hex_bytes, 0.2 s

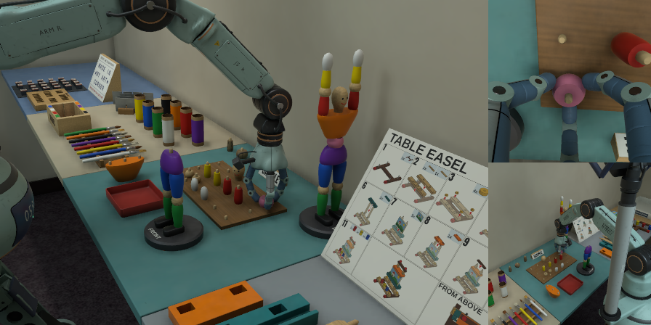R 67 563 1077, -1 100 -1, -8 0 100, 32, tips 0 -25 146, 21 12 146, -21 12 146. Base. Camera 593, 1 40 92, 100 -2 0

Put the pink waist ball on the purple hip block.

8517D26B6800800800DFE800800800800800800800800800800800800
